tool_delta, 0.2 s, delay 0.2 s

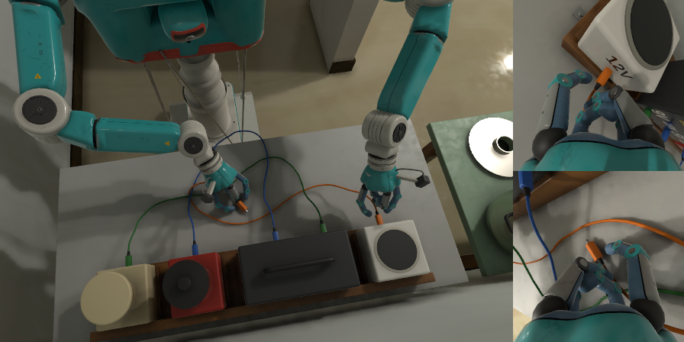R -45 827 208, 45 75 -49, -51 66 55, 0, tips 0 17 97, 22 0 123, 0 -16 71, -22 0 123. L 297 772 172, 13 75 -65, 14 -66 -74, 0, tips 0 -16 97, 21 0 123, 0 17 70, -21 0 123. Base. Camera 840, 0 94 33, 100 -1 0

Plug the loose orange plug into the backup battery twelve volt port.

R501496510500501501500t500506488i500500500m500499508r500500500 L500500500500500500501t500493489i500500500m500500508r500500500
